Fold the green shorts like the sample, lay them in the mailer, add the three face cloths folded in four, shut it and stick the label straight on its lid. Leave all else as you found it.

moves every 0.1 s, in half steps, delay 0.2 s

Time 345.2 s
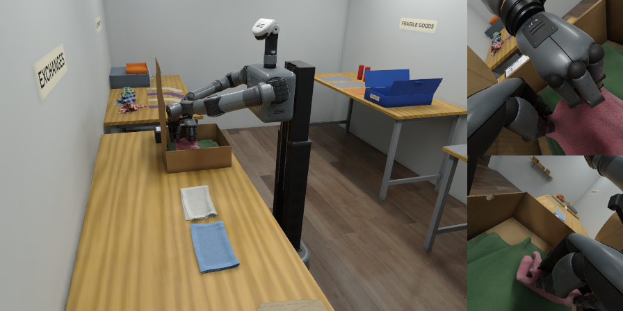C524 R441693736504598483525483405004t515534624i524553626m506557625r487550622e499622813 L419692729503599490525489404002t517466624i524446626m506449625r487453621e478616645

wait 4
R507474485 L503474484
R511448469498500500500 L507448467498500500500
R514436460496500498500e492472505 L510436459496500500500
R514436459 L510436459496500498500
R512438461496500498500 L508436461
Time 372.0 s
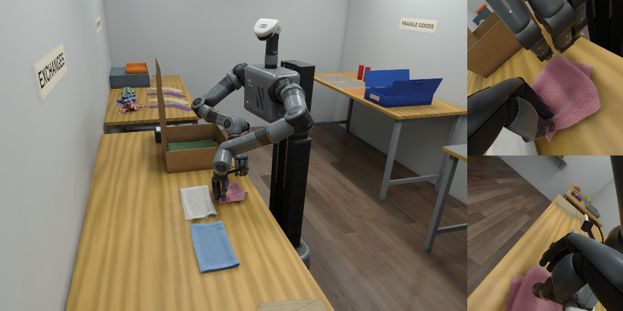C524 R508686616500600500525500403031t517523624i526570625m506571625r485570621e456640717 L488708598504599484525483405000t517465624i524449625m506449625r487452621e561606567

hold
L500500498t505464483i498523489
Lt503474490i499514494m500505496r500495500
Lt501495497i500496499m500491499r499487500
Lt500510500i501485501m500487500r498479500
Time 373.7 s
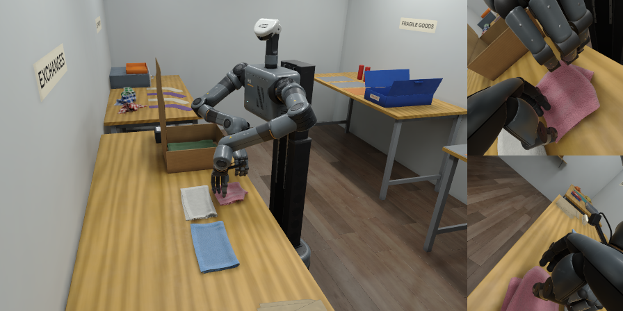C524 R508685615500600500525500403031t517523624i526570625m506571625r485570621e456639716 L488702596503599487525486404031t517477624i526429625m506430625r485430621e563603567

R491500495t499495500i500505500m500505500r499506500 L490492499t500505500i500495500m500495500r499494500
R476500484t499490500i501510500m500510500r499511500 L473476494504500502500t500511500i501490500m500489500r499489500
R466502477 L461464492506500501500
R464504475t500494500 L457462490506500501500t500506500
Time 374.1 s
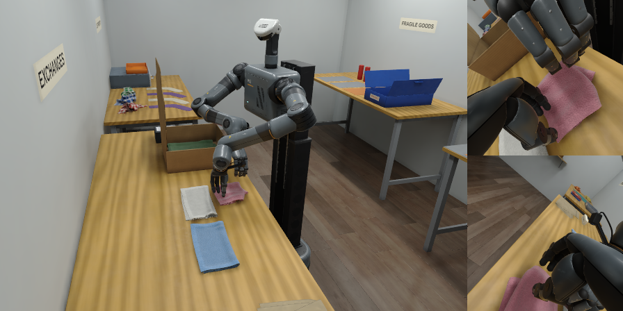C524 R506685613500600500525500403040t517518624i526575625m506576625r485576621e455638716 L485699596503599488525488404040t517482624i526425625m506424625r485424621e562603567

R466502475i500502500m500502500 L459462490506500501500
R466500475 L459462490506500501500
R462504475 L457470490504500502500
R453506474 L453486490504500502500
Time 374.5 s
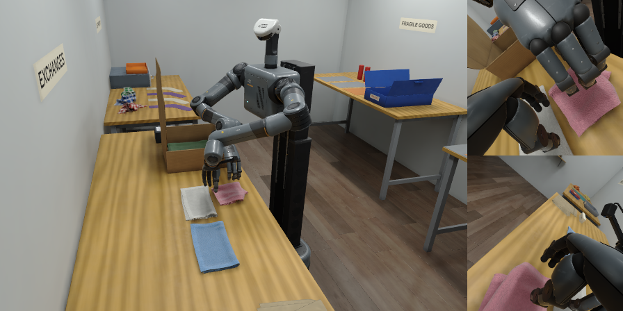C524 R498685608500600500525500403051t517513624i527580625m506581625r484581621e455636713 L476691594502600493525492404052t517487624i527420625m506419625r484419621e557603567

R447508475 L447498493504500502500e458516506
R444508477 L445500493504500502500e453516508
R444508477 L445500493504500502500e455518510
R446508477 L447500495504500502500e453516510
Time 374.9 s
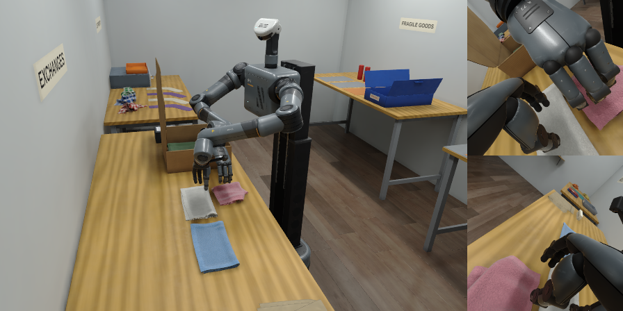C524 R486687603501600500525500403052t517513624i527581625m506581625r484581621e454633711 L464689592501600496525496403052t517487624i527420625m506419625r484419621e548606568

R447508475500500502500 L447500493504500502500
R447506475 L447500491504500502500
R458504482 L459498494
R481504492 L482500498
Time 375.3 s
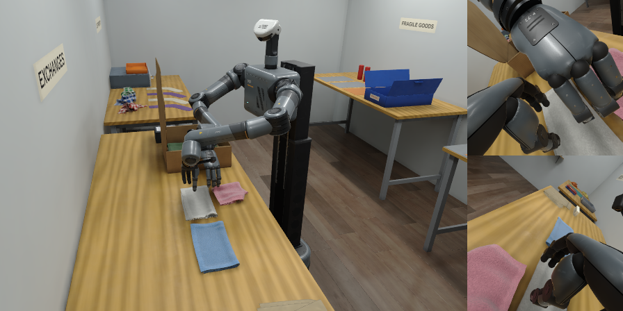C524 R475689597500600500526500403052t517513624i527581625m506581625r484581621e454631708 L452689591500600500525500403052t517487624i527420625m506419625r484419621e538610572

hold
R502498502
hold
R500510500 L500510500
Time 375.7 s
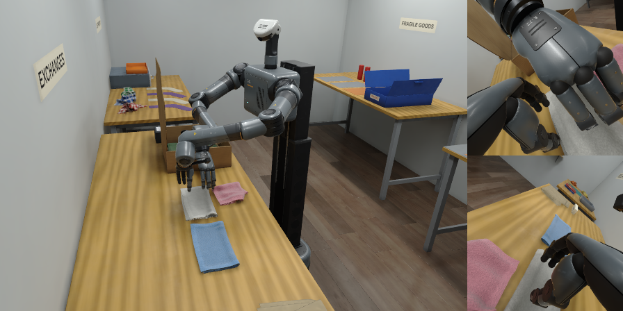C524 R472689596500600500526500403052t517513624i527581625m506581625r484581621e454630707 L450689591500600500525500403052t517487624i527420625m506419625r484419621e535611572

R498528500 L498528500
R498540500 L498540500
R496544500 L498542500
R498544500e512510495 L498542500
